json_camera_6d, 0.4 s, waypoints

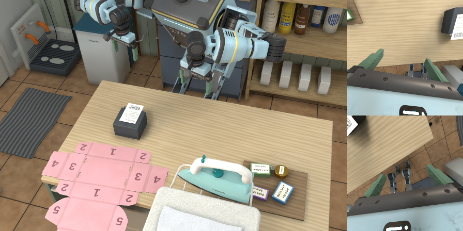R -226 -294 1874, 4 68 73, -81 -41 43, 110. L 88 -120 1592, 4 68 73, -81 -41 43, 110. Base. Camera 1363, -4 -68 -73
{"right": {"position": [-0.226, -0.294, 1.874], "rotation": [-0.589, 0.604, -0.537, -0.807, -0.409, 0.426], "gripper": 0.110}, "left": {"position": [0.088, -0.120, 1.592], "rotation": [-0.588, 0.605, -0.537, -0.808, -0.407, 0.426], "gripper": 0.110}, "base": [0.000, 0.000, 0.000]}

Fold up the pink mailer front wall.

{"right": {"position": [-0.227, -0.293, 1.874], "rotation": [-0.589, 0.605, -0.536, -0.808, -0.409, 0.425], "gripper": 0.110}, "left": {"position": [0.087, -0.119, 1.592], "rotation": [-0.588, 0.606, -0.536, -0.808, -0.407, 0.425], "gripper": 0.110}, "base": [0.028, -0.002, 0.172]}
